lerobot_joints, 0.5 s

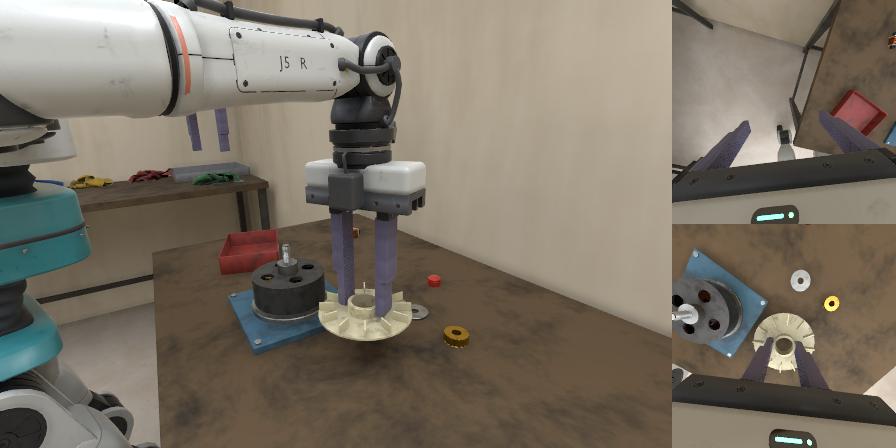R joints 93 107 -91 103 90 -93 -9, 275 -584 82, 0 1 -100, 8 -100 -1, 41. L joints 125 16 -113 76 125 -88 53, 500 80 240, 0 0 -100, 0 -100 0, 128. Torso joints 348. Base. Camera -35 -801 292, 74 61 -29, 63 -78 -5
{"right_j1.pos": 92.8, "right_j2.pos": 106.9, "right_j3.pos": -90.6, "right_j4.pos": 102.7, "right_j5.pos": 90.0, "right_j6.pos": -92.5, "right_j7.pos": -8.6, "right_grip.pos": 32, "left_j1.pos": 124.5, "left_j2.pos": 16.0, "left_j3.pos": -112.7, "left_j4.pos": 76.0, "left_j5.pos": 124.9, "left_j6.pos": -87.8, "left_j7.pos": 52.6, "left_grip.pos": 100, "t1.pos": 348.3, "forward.pos": 0.0, "left.pos": 0.0, "turn_left.pos": 0.0}

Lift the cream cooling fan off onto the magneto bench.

{"right_j1.pos": 89.2, "right_j2.pos": 106.1, "right_j3.pos": -99.0, "right_j4.pos": 100.8, "right_j5.pos": 88.4, "right_j6.pos": -80.6, "right_j7.pos": -9.7, "right_grip.pos": 44, "left_j1.pos": 124.4, "left_j2.pos": 16.0, "left_j3.pos": -112.7, "left_j4.pos": 76.0, "left_j5.pos": 124.8, "left_j6.pos": -87.8, "left_j7.pos": 52.6, "left_grip.pos": 100, "t1.pos": 348.6, "forward.pos": -0.1, "left.pos": 0.0, "turn_left.pos": 0.0}
